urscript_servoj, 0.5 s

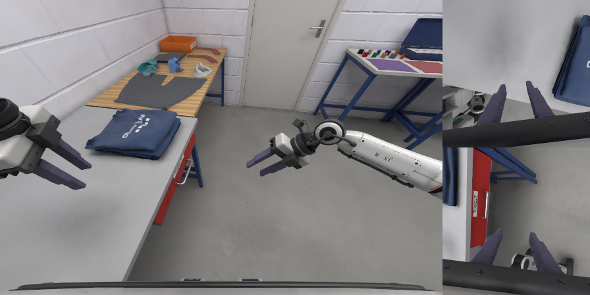R joints 55 55 -66 104 -88 61 50, 464 -133 859, 10 57 -81, -15 -80 -58, 60. L joints 112 83 -97 127 97 -98 -31, 347 357 1002, 8 2 -100, 96 26 8, 46. Torso joints 359. Base. Head 0 48. Camera 149 0 1327, 67 0 -74, 0 -100 0
servoj([0.9636, 0.9529, -1.1577, 1.8229, -1.5393, 1.0563, 0.8781]) # right
rq_move(136) # right
servoj([1.9473, 1.4487, -1.6852, 2.2203, 1.6920, -1.7054, -0.5336]) # left
rq_move(164) # left
set_torso([0.359])
set_base([0.000, 0.000, 0.0000])
set_head([0.0007, 0.8379])

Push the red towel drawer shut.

halt
